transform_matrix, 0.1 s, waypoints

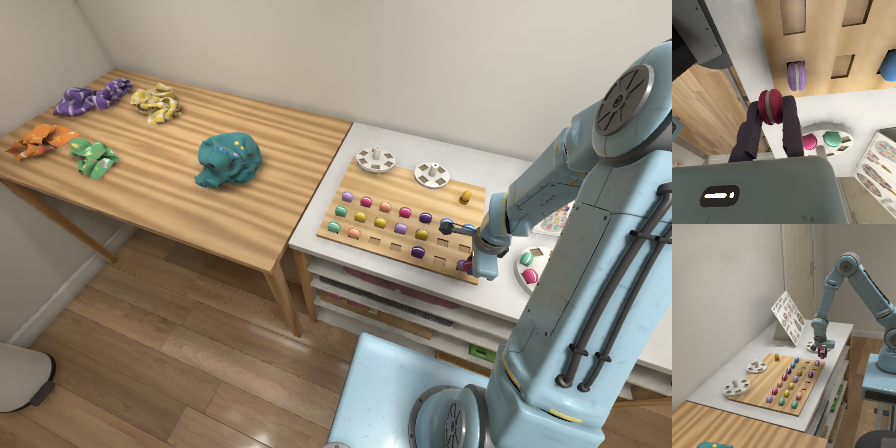R 434 5 82, 0 -1 -100, 99 10 0, 24. Base. Camera 8 209 712, 54 20 -82, 34 -94 0
matrix: -0.101 0.995 0.003 0.434 0.995 0.101 -0.005 0.005 -0.005 0.003 -1.000 0.082; gripper: 0.024
base: 0.000 0.000 0.000

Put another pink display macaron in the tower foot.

matrix: -0.319 0.948 -0.002 0.412 0.948 0.319 -0.006 -0.109 -0.005 -0.004 -1.000 0.095; gripper: 0.018
